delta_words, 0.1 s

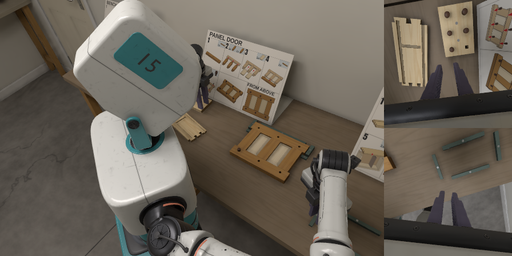R 226 857 400, 0 100 0, 39 0 -92, 18. L -93 926 991, 1 100 -1, 65 0 76, 28. Base. Camera 994, -11 73 67, 99 15 0

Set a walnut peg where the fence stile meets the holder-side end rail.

R right 0 tipaway 0 L left 15 up 1 away 28 tipaway 0 B500500500
